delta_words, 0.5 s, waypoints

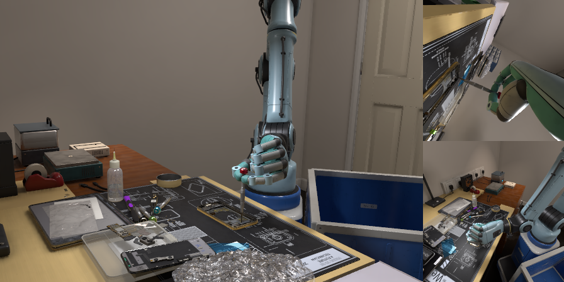R 63 251 807, -83 15 -54, 54 -5 -84, 0, tips 22 45 128, 23 64 130, 8 53 75, -12 51 67, -26 49 61. Camera 361, 0 21 98, 100 -2 0

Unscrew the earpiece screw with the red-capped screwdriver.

R right 1 down 1 near 3 ccw 15t503514493i502486491m500500500r500500500l501499500
